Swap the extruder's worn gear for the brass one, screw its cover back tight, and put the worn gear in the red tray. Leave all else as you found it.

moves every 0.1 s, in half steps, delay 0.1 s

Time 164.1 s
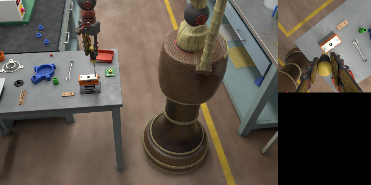C548 R446713509499600499407500537031e529580531

R507506502503370500500
R508506504501368502500
R510504505501368502500
R508504506501368502500
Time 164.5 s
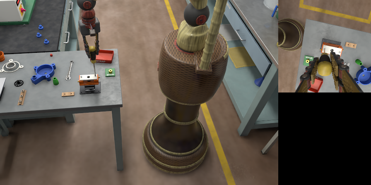C548 R446713509501600499412500453031e529581531

R508504506503366500500
R505504506503366500500
R505504506503368500500
R504504507503368500500
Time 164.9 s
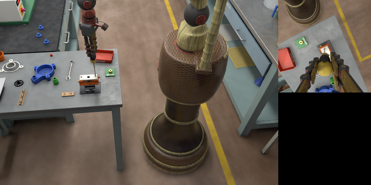C548 R447713510502600499482500402031e529580532

R504504507503368500500
R502504509503368500500
R501504507504368502500
R501504507504368502500
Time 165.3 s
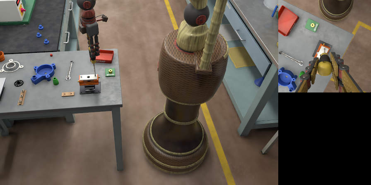C548 R447713510502600501565499424031e529581531

R500504506504368502500
R498504504504368502500
R500504503504368502500
R498504501504368502500
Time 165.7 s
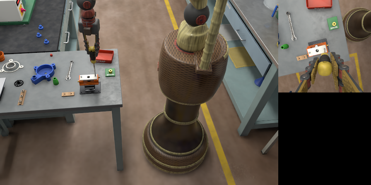C548 R446713511501600501600499503031e529581531

R500504500503368503500
R500504500503370503500
R500504500503386503500
R502504499503410503500
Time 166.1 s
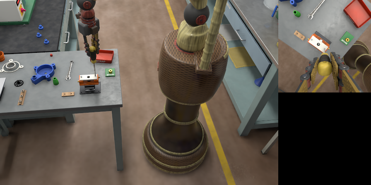C548 R445713510499600501561500579031e529581531

R503504500501448502500
R503504503501478502500
R503504503
hold
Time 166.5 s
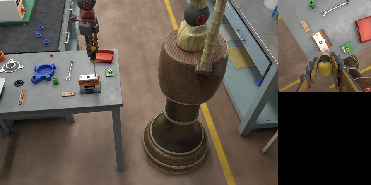C548 R445713510499600501534499594031e529581531

Re489492496
hold
hold
hold
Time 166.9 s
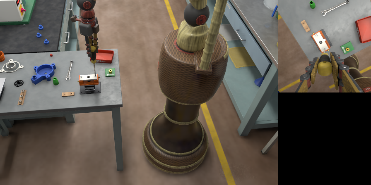C548 R445713510499600501534499594031e528580531

R504492505500530503500
R505482506498564501500
R505478506498596501500
R508484506498616501500
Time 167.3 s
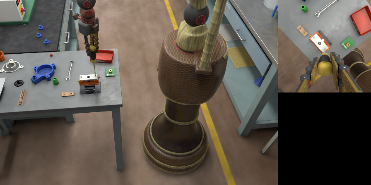C548 R445711511499600501559500581031e529579531

R510494505497626500500
R508498504497630500500
R507496502497630500500
R506496500497630500500
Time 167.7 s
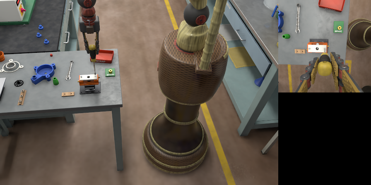C548 R446711511500600502600500508031e530579532

R507496499496630498500
R508496501496630498500
R506496500497630500500
R504496499497630500500
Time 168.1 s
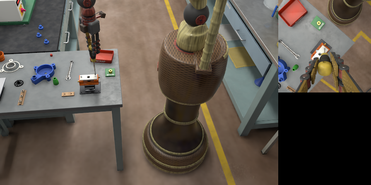C548 R447711511501600501568500427031e530579532

R505496496497630500500
R505496496497630500500
R503496497497630500500
R502496499497630500500
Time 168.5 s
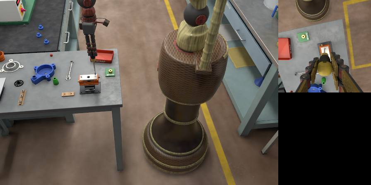C548 R447710510502600500485500401031e530579532

R500496500497630500500
R499496498497630500500
R499496498497630500500
R499496498497630500500
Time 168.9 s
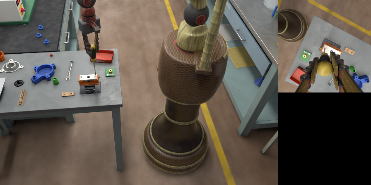C548 R446711509501600499413500450031e530579532

R498500501498630501500
R497504503498628501500
R498512504498616501500
R500516503497592500500
